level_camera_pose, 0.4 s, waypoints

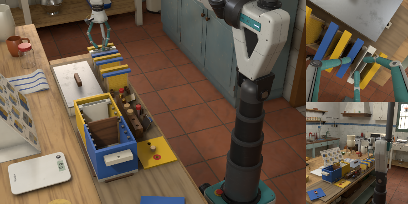R -280 1067 2021, 0 100 0, -38 0 93, 38, tips 0 -25 199, 22 13 199, -22 12 199. Base. Camera 1212, -1 57 82, 100 2 0
R430767755500600500462500593038t500500500i500500500m500500500 B500500500

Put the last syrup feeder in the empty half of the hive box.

R430768763500600500462500593038
